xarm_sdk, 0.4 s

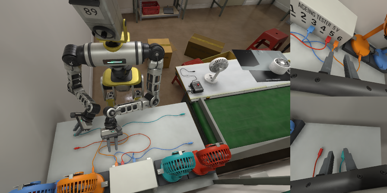R 345 -289 63, 39 -66 -64, -86 -51 -1, 27. L 477 -47 107, 78 0 -63, 25 -91 32, 27. Base. Camera 652 99 885, -55 7 -83, 9 100 2
right.set_servo_cartesian([344.8, -288.5, 63.1, -179.3, -50.2, -60.1])
right.set_gripper_position(205)
left.set_servo_cartesian([476.7, -47.5, 107.3, 153.4, -45.2, 35.0])
left.set_gripper_position(211)
base.move(0.0, 0.0, 0.0)

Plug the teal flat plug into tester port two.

right.set_servo_cartesian([335.2, -292.6, 52.0, -179.9, -49.3, -71.2])
left.set_servo_cartesian([433.5, 45.7, 103.0, 161.8, -47.9, 34.4])
base.move(0.2, -0.1, 0.0)
